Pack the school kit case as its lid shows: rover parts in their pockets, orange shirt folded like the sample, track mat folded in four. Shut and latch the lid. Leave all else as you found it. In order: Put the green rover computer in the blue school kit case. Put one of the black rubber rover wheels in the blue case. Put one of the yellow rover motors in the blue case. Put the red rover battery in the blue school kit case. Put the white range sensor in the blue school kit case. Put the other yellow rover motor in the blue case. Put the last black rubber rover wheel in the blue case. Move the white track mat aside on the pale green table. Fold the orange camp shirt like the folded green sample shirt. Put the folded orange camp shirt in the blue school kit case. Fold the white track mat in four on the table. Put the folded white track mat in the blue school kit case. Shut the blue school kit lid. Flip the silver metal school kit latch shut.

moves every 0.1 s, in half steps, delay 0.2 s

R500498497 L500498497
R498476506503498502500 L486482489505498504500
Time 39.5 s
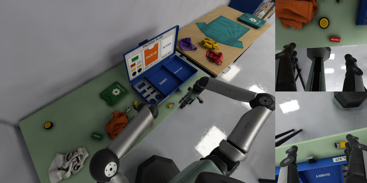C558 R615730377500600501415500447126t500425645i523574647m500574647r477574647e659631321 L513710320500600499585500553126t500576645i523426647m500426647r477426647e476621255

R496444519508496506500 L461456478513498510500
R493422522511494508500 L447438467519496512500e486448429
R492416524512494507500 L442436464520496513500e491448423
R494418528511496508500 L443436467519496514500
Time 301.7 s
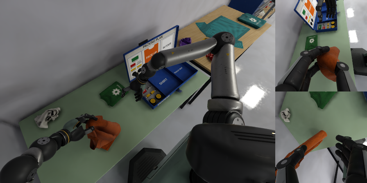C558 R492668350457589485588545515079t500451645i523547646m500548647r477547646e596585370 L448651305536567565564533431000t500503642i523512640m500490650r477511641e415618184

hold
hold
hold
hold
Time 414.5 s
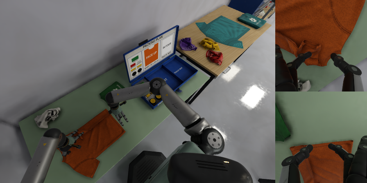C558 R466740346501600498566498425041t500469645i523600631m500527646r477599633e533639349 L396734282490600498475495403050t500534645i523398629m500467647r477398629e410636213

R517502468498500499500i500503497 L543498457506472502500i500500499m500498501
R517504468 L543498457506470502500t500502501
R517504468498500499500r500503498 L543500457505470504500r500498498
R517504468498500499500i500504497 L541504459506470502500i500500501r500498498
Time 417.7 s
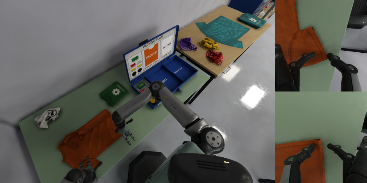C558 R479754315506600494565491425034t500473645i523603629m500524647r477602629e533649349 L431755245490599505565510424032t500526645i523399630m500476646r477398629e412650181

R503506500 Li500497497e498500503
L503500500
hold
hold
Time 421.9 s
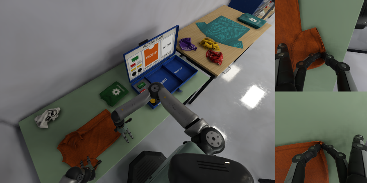C558 R477756318505600494565492425000t500490645i523587641m500507648r477589639e533650349 L429757247490599505565510424000t500510646i523409639m500493648r477405636e411650183

Rr500493504 Lr500503502
Rr500494503 Lr500504503
Lr500504503
Lr500502501
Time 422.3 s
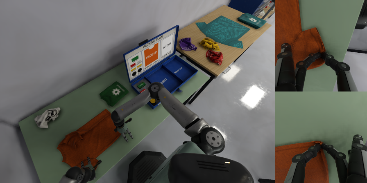C558 R477756318505600494565492425000t500490645i523589640m500507648r477581644e533650349 L429757247490599505565510424000t500510646i523415642m500493648r477411640e411650183

Rr500498501 Lr500499499
hold
hold
hold
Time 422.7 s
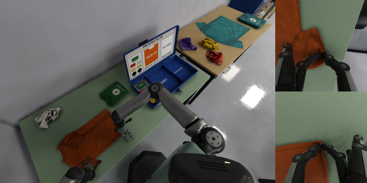C558 R477756318505600494565492425000t500490645i523589640m500507648r477578645e533650349 L429757247490599505565510424000t500510646i523415643m500493648r477416643e411650183

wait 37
R502494501 L499490502
R500486503 L498478503
R498482503 L499472504
R499480502 L499472504
R500482503 L499472504
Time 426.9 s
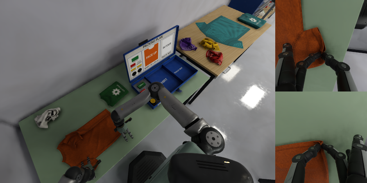C558 R477754318506600494565491425000t500490645i523589640m500507648r477578645e533648349 L428754248490599505565510424000t500510646i523415643m500493648r477416643e411649183

R500484503 L499474504
R500488503 L500484503
hold
hold
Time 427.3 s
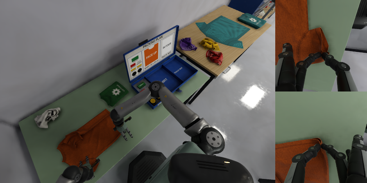C558 R476751319506600494565491425000t500490645i523589640m500507648r477578645e533647349 L427749249490599505565510424000t500510646i523415643m500493648r477416643e411647182

hold
hold
hold
L502498501
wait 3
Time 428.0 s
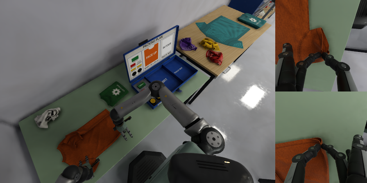C558 R476751319506600494565491425000t500490645i523589640m500507648r477578645e533647349 L427749249490599505565510424000t500510646i523415643m500493648r477416643e411647182

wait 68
R499490504 L492480511
R496482509 L481462521
R494480511 L479454524
R494482511 L478456526
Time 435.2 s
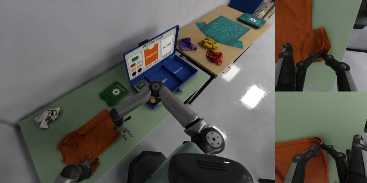C558 R475749320505600494565492425000t500490645i523589640m500507648r477578645e533645349 L425745252490599505564510424000t500510646i523415643m500493648r477415643e411646183

R490482513498500499500 L473464529502498501500
R488486516 L469474534502498504500
R486488519497500498500 L467478537502500504500e495486529
R486488519 L468478539502500504500e495484529
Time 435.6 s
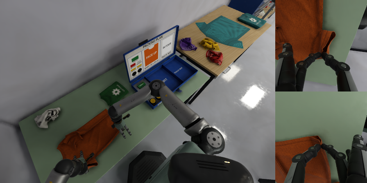C558 R473745323506600493565491425000t500490645i523589640m500507648r477578645e532644348 L418738258489599506565512425000t500510646i523415643m500493648r477415643e411643187

R487488518498500499500 L468476539504500505500e497486528
R487488518498500499500 L468480539504500505500e497488528
R486496519497500498500 L465490539504500505500
R484500521 L464502541
